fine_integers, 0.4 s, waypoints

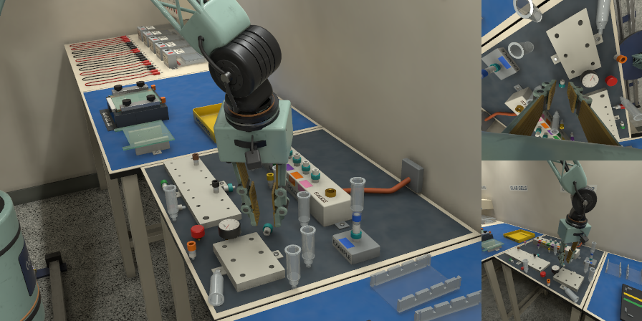R 628 -383 60, 15 23 -96, -84 54 0, 33. Base. Camera 307 -1204 600, 29 85 -44, 93 -35 -7
62823,-38338,5952,-13801,25432,1922,3322,0,0,0

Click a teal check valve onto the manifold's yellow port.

63203,-37522,2779,-13754,25338,1903,3323,2,-14,0
